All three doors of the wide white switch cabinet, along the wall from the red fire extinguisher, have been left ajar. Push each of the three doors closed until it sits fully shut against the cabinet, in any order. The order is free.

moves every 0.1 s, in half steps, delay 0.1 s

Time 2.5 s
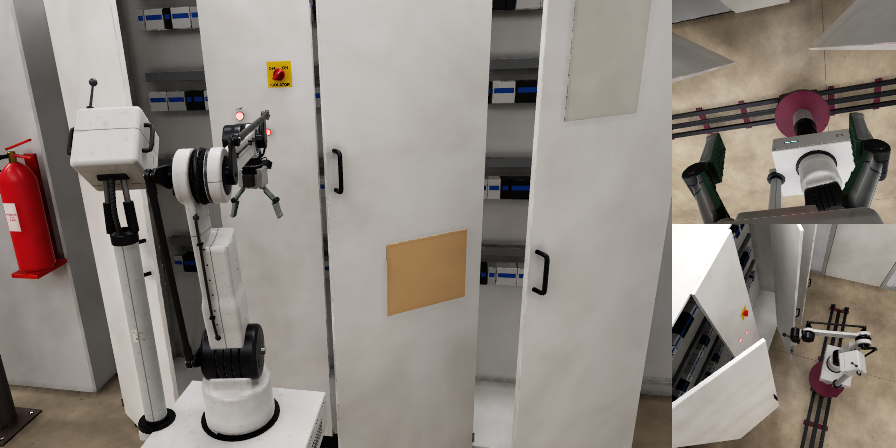C518 R434616638500600500598500480126e431554510

hold
E491501
E470504
E449507
E444508
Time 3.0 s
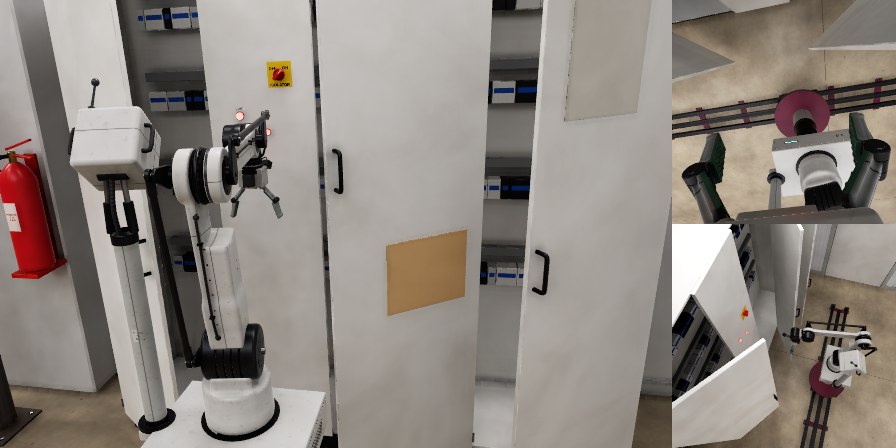C518 R434616638500600500598500480126e431554510

E459506
hold
hold
hold
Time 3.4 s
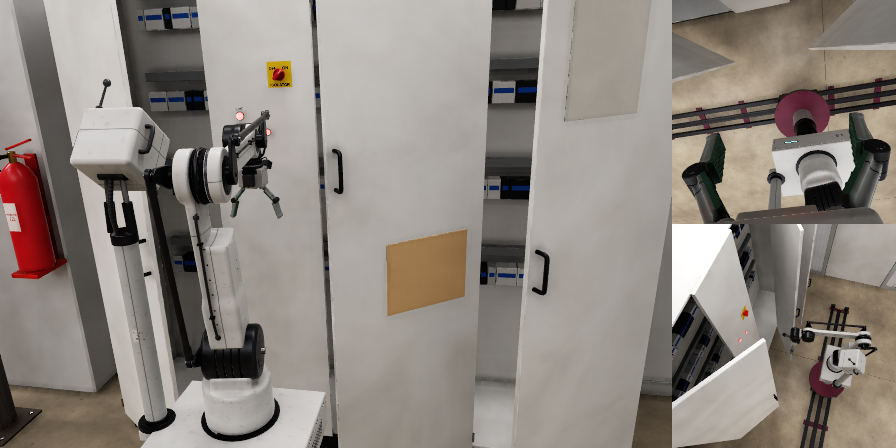C518 R434616638500600500598500480126e431554510

hold
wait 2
R496500499512498498460
R489502498522498495460
R485502497533496493460
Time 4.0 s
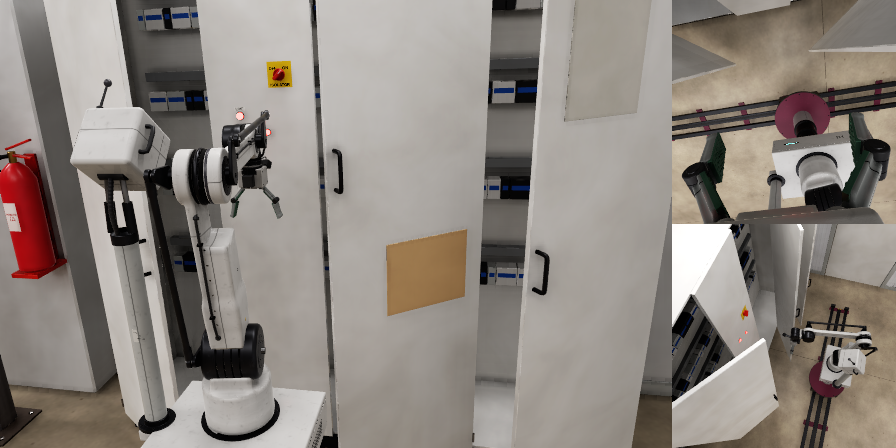C518 R434616638501600503598500480123e431554509

R483502497541496491460
R481502498545496492460
R479502496547496492460
R479502498547496492460
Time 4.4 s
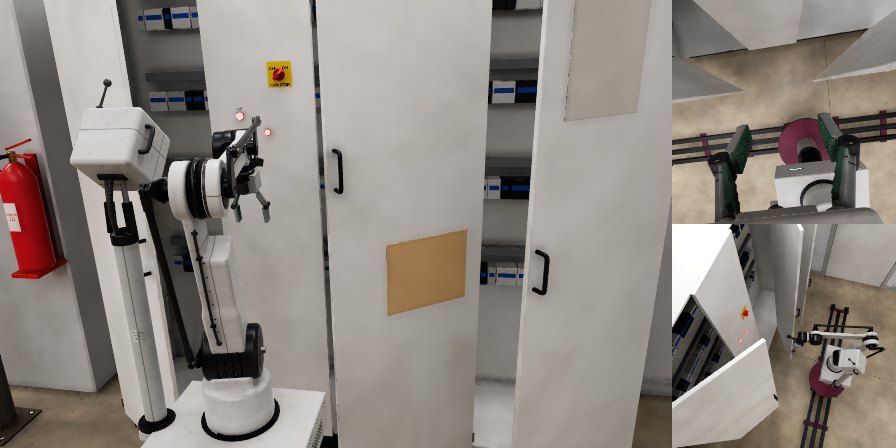C518 R431616638505596526598500482070e433557496

R479502498547494492460
R481502496547494492460
R481502496550494494466
R479502496550496494500
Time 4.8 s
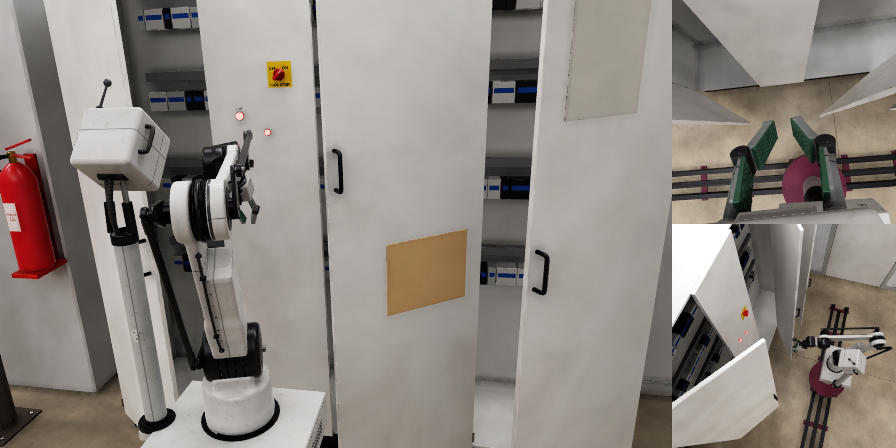C518 R428617638508585551599499485012e437563480

R479500496548496494500
R481500496542496495500
R483500495536496496500
R489500496524496497500
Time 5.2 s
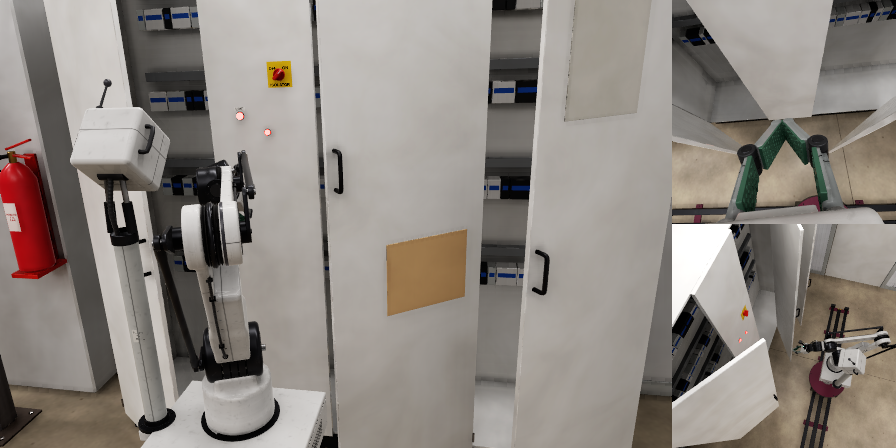C518 R424617637509568572599500487000e443570467

hold
hold
R500500500502500500500
hold
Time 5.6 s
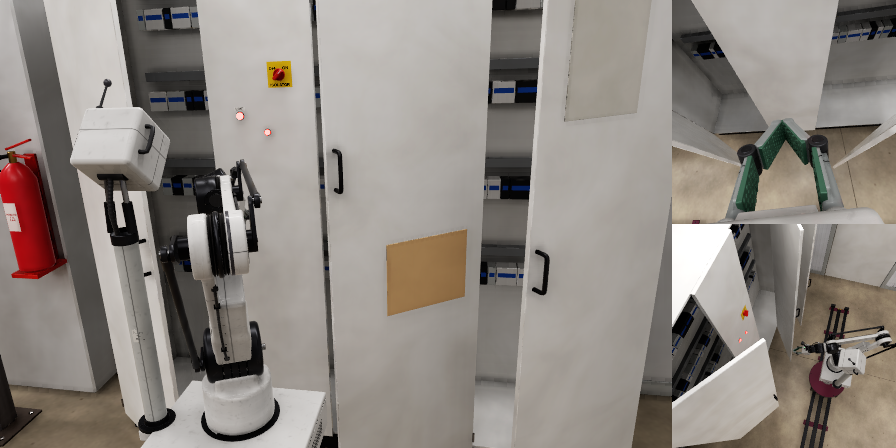C518 R423617637509562578599500489000e446573464

hold
hold
B500502500
B500508500
B500516500
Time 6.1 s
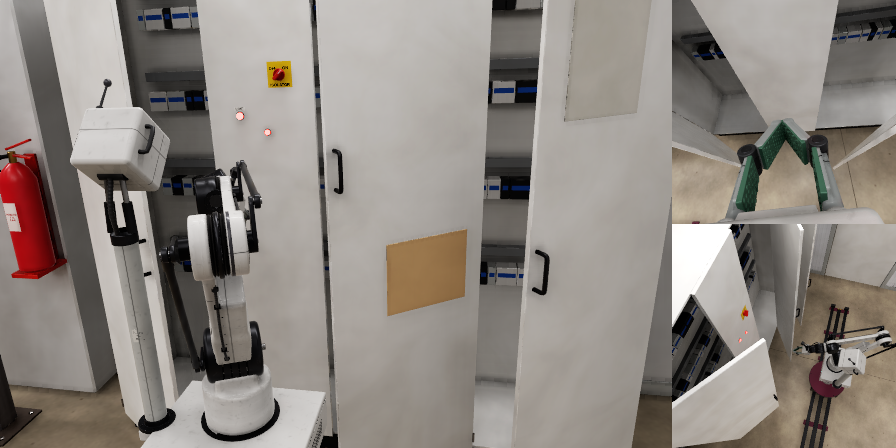C518 R423617637509562578599500488000e446574463

B500526500
B500534500
B500542500
B500548500
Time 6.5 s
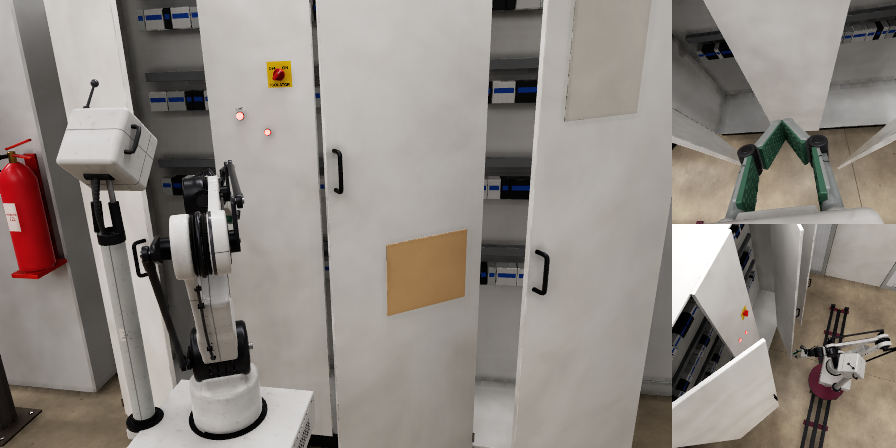C518 R413617639509562578599500489000e436574465

B500554500
B500559501
B500564501
B500567500
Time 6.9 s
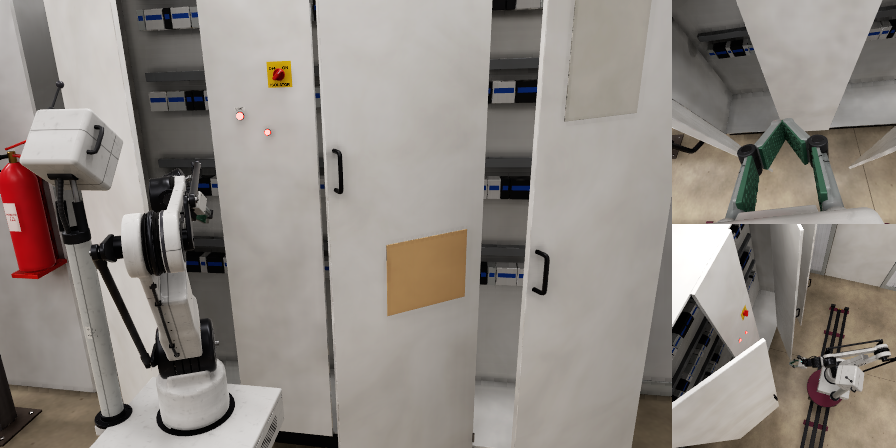C518 R391617643509562578599500489000e414574470

B500569500
B500570500
B500570500
B500569500
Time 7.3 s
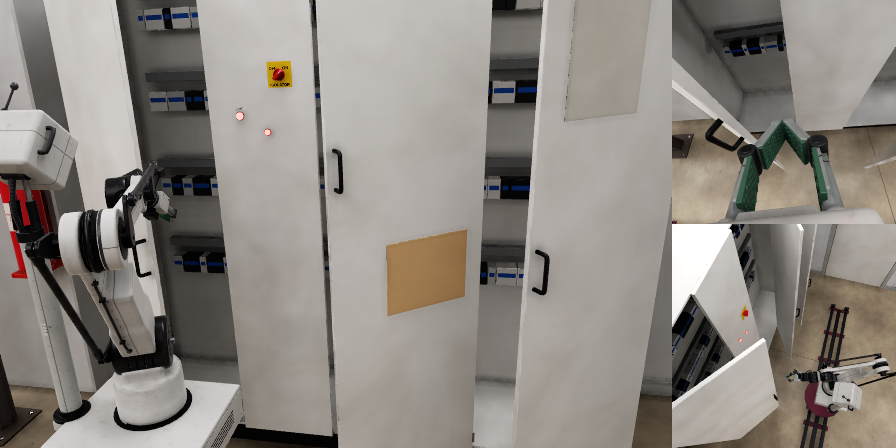C518 R361617649509562578599500489000e384574476

B500566500
B500563500
B500559501
B500553501
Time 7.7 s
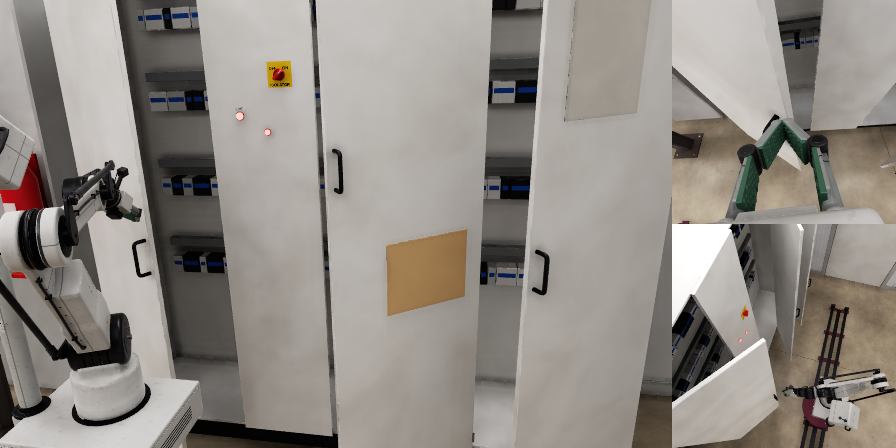C518 R332617655509562578599500489000e356574482

B500547500
B500540500
B500533500
B500524500
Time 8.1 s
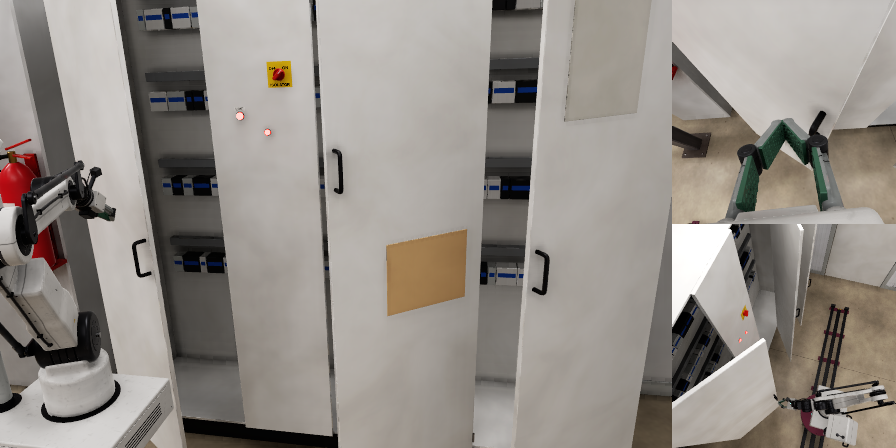C518 R311617659509562578599500489000e335574486

B500516500
hold
hold
hold
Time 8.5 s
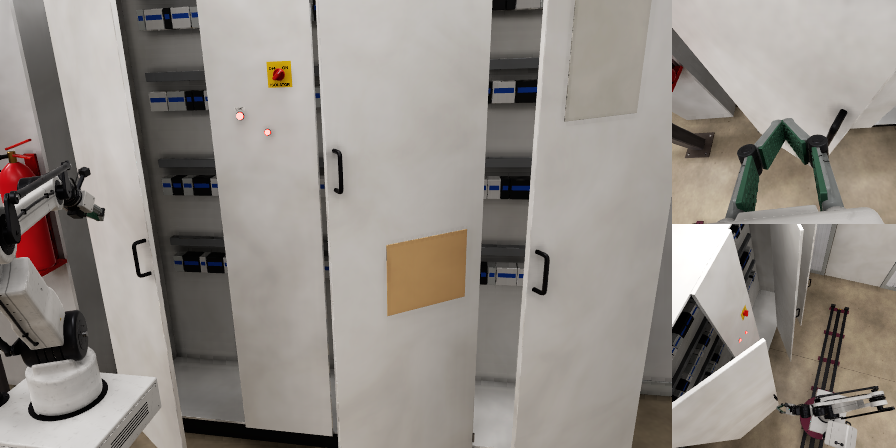C518 R304617661509562578599500489000e328574488

hold
hold
hold
R505500532500510500500
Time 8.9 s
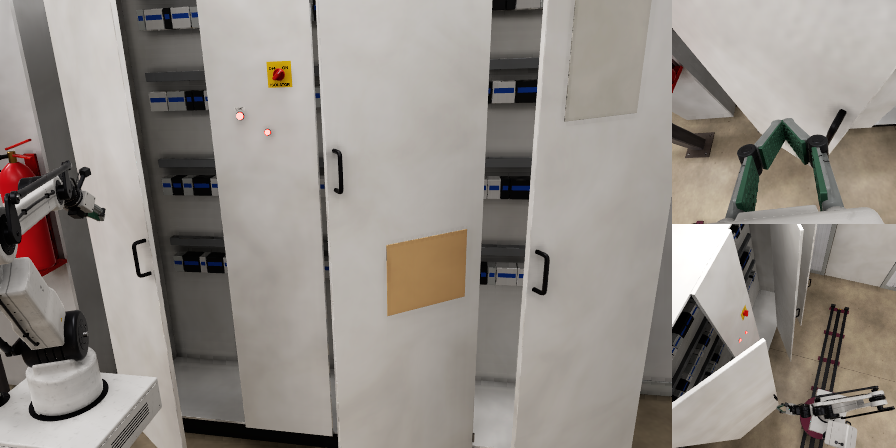C518 R305617661509562578599500489000e328574488

R508500568500522500500
R512500606500534500500
R515500621500542500500
R521500622500542500500
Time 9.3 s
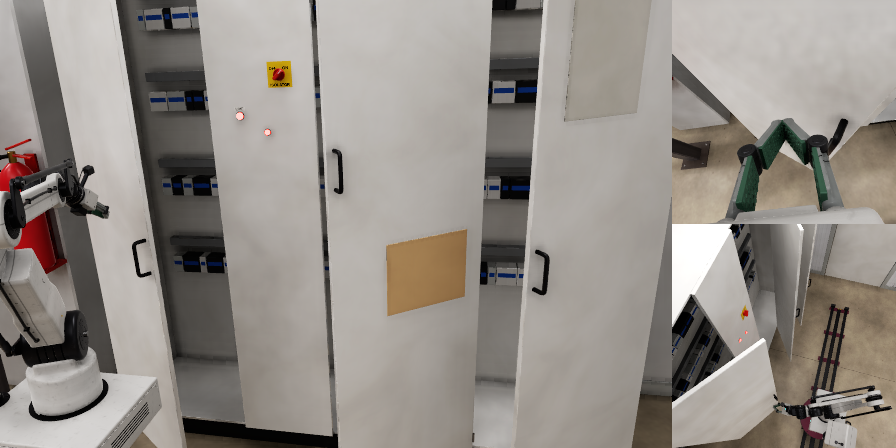C518 R306617670516562577598500479000e327567499

R526500615500536500500
R534500595500522500500
R542500575
R553500567500502500500
